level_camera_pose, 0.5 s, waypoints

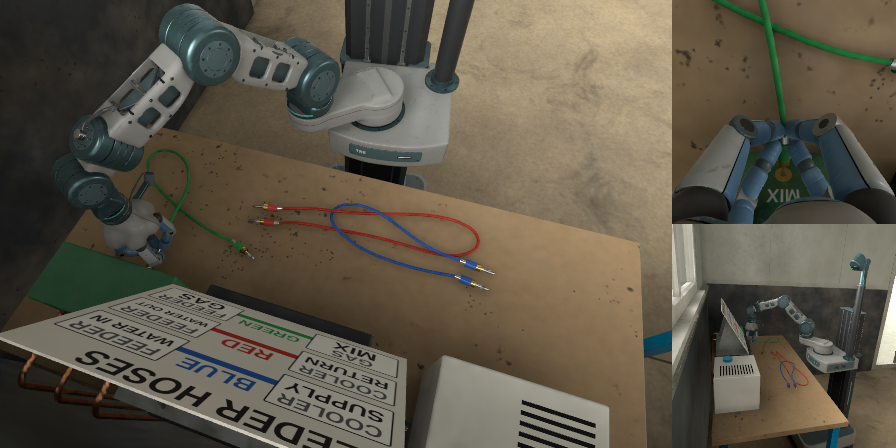R -430 769 356, 0 100 0, 47 0 -88, 12, tips 0 -12 158, 14 0 157, 0 20 156, -17 0 155. Base. Camera 830, -4 88 47, 100 4 0
R392692339500600500547500412012t500500500i500500500m500500500r500500500 B500500500

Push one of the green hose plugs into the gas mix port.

R392692336500600500546500411000t500507497i491500496m500495498r502500499
